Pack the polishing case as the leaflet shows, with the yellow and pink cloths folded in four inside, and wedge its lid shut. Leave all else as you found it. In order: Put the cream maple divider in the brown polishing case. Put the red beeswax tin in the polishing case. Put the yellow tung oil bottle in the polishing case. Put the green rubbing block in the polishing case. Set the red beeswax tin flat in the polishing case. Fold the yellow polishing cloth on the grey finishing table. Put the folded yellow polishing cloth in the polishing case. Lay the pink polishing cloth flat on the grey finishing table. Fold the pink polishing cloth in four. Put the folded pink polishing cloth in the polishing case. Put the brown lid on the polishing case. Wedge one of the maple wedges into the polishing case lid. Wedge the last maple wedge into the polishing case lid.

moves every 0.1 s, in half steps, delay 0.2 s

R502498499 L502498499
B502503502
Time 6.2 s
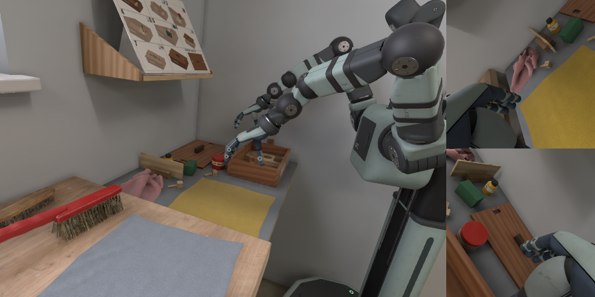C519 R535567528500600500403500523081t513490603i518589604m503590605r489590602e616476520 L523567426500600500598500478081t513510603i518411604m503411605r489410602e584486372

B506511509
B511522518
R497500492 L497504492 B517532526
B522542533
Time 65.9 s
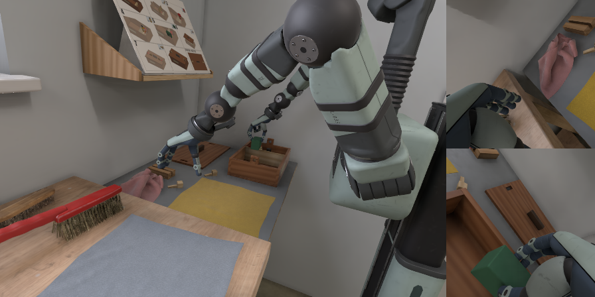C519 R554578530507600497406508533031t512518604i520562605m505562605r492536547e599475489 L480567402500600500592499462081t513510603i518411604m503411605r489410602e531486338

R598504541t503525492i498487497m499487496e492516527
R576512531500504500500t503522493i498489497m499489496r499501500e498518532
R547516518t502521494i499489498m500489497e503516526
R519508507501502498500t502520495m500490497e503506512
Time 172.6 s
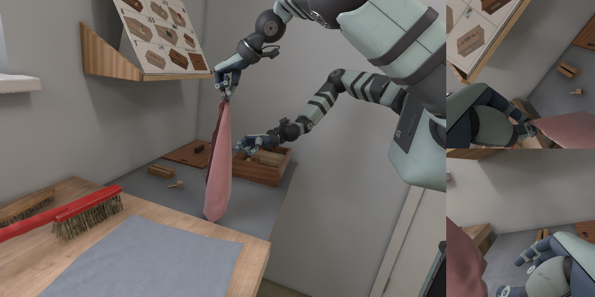C519 R525569456451542424416500554019t513517605i513562605m506536562r492534556e615506503 L504522422499600500589500455000t512465605i514456606m505462553r492464547e540472348

L503494498500530500500e503490475
R500498497500496500500 L502492496500534500500e500492472
R494506492500482500500 L502492496500540500500e496502473
R488514489500466500500 L500492497500546500500e493510472
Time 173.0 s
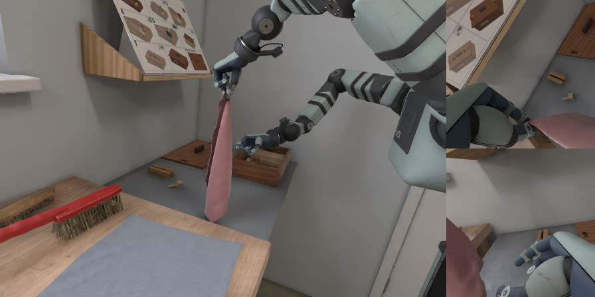C519 R525569456451542423416500554019t513517605i513562605m506536562r492534556e615505503 L504521422500600499578500437000t512465605i514456606m505462553r492464547e541469343

R483520485500454500500 L500492497502548499500
R482522484502450499500 L500492497502548499500
R488518484502456499500 L500490497500550500500
R492514486500466500500 L503490498500550500500
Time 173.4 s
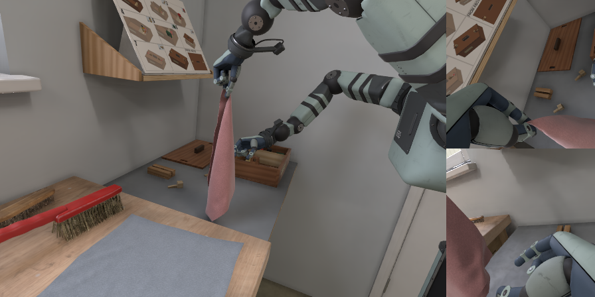C519 R523573453477542413403500526019t513517605i513562605m506536562r492534556e608508500 L504520422500600500552500414000t512465605i514456606m505462553r492464547e540471337

R497506492500480500500 L505490496501548502500
L503490498501548502500
L503490498500548500500
R503498498 L503490498500548500500
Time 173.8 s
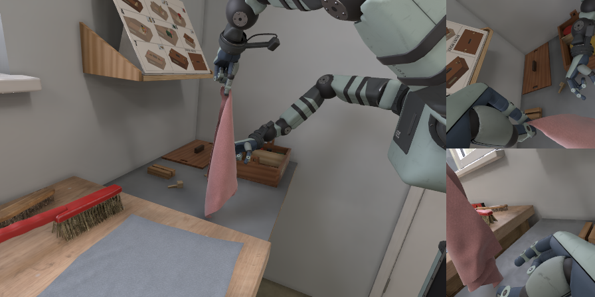C519 R522575452491543410400501510019t513517605i513562605m506536562r492534556e603512497 L504518422499600500518500402000t512465605i514456606m505462553r492464547e539472337

L502492499500546500500
L500494497500544500500
L503494498500536500500
L503494498500528500500
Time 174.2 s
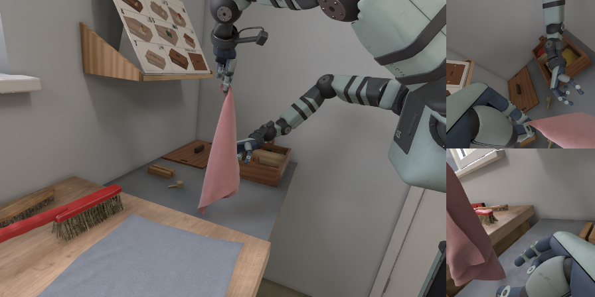C519 R522575452491543410401501510019t513517605i513562605m506536562r492534556e603512497 L504516422500600500487500401000t511465605i514457606m505462553r492464547e540471341

L503496498500524500500
L503496498500520500500
L503498498500514500500
L503498498500510500500
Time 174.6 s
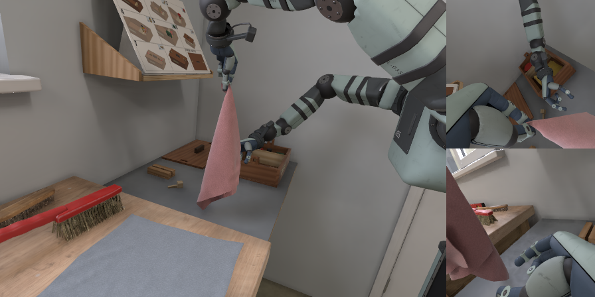C519 R522575452491543410401501510019t513517605i513562605m506536562r492534556e603511497 L504515422500600501465500406000t511465605i514457605m505462553r492464547e541470349

hold
hold
hold
hold
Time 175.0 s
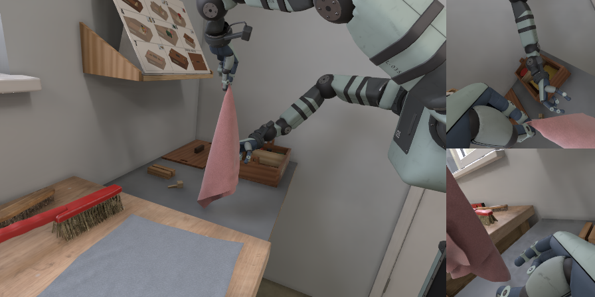C519 R522575452491543410401501510019t513517605i513562605m506536562r492534556e603511497 L504515423500600500461500408000t511465605i514457605m505462553r492464547e541470350

L503500495
R500498497 L502500493
hold
hold
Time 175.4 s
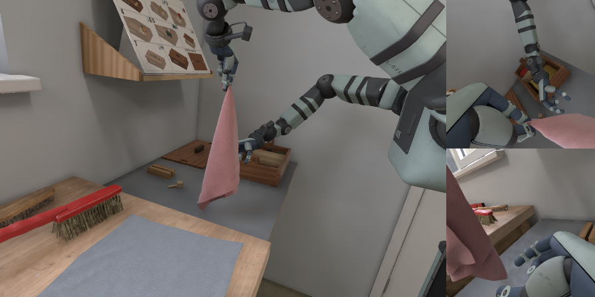C519 R522575452491543410401501510019t513517605i513562605m506536562r492534556e603512497 L504515422500600500461500408000t511465605i514457605m505462553r492464547e541470350

hold
hold
hold
hold
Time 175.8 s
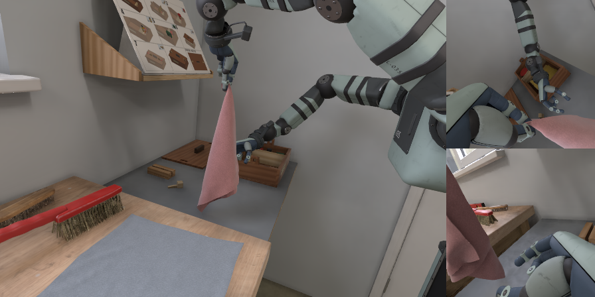C519 R521575452491543410401501510019t513517605i513562605m506536562r492534556e603512497 L504515422500600500461500408000t511465605i514457605m505462553r492464547e541470350

hold
hold
hold
hold
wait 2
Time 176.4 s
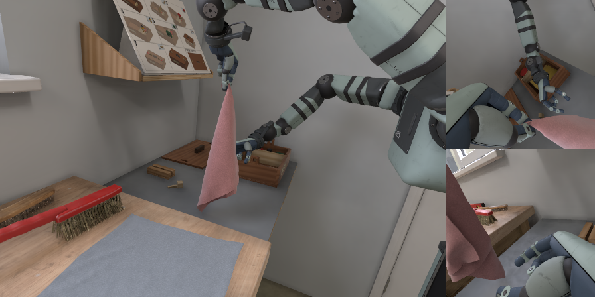C519 R521575452491543410401501510019t513517605i513562605m506536562r492534556e603512497 L504515422500600500461500408000t511465605i514457605m505462553r492464547e541470350

hold
hold
hold
hold
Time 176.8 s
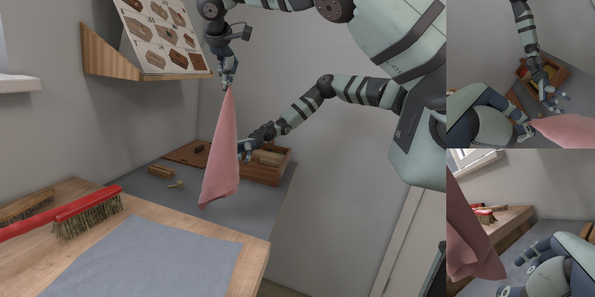C519 R521575452491543410401501510019t513517605i513562605m506536562r492534556e603512497 L504515422500600500461500408000t511465605i514457605m505462553r492464547e541470350

hold
hold
hold
hold
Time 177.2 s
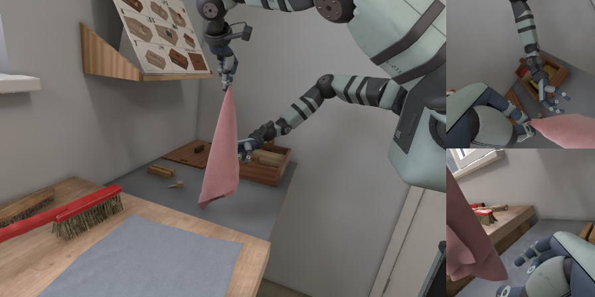C519 R521575452491543410401501510019t513517605i513562605m506536562r492534556e603512497 L504515422500600500461500408000t511465605i514457605m505462553r492464547e541470350

hold
hold
hold
hold
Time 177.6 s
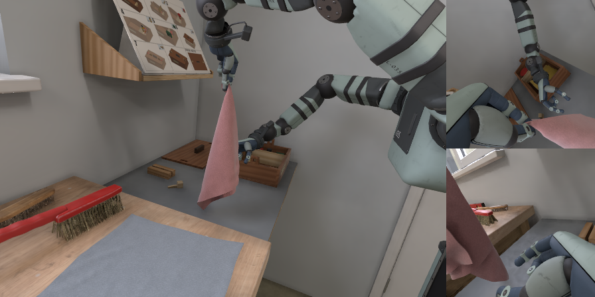C519 R521575452491543410401501510019t513517605i513562605m506536562r492534556e603512497 L504515422500600500461500408000t511465605i514457605m505462553r492464547e541470350

hold
hold
hold
hold
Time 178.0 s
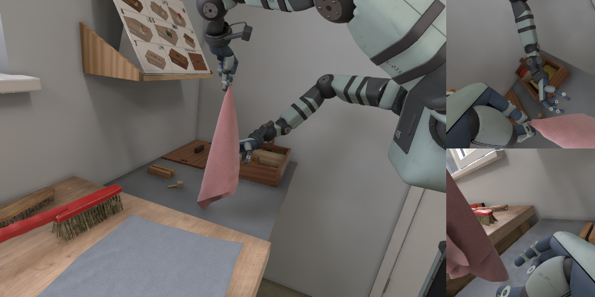C519 R521575452491543410401501510019t513517605i513562605m506536562r492534556e603512497 L504515422500600500461500408000t511465605i514457605m505462553r492464547e541470350

hold
R507490467498508501500
R510482436498516501500
R513480426501518502500
R510484433501516502500
R506492459500510500500
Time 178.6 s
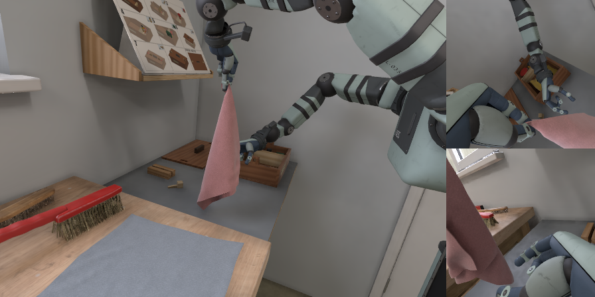C519 R522573443484542411402500517019t513517605i513562605m506536562r492534556e603508497 L504515422500600500461500408000t511465605i514457605m505462553r492464547e541470350

hold
R502498499
hold
hold
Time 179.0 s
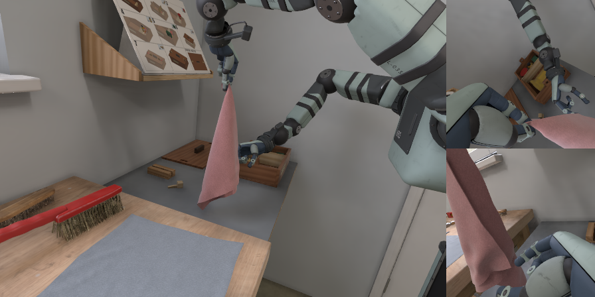C519 R523572436479542412403500523019t513517605i513562605m506536562r492534556e602507496 L504515422500600501461500408000t511465605i514457605m505462553r492464547e541470350

hold
hold
hold
hold
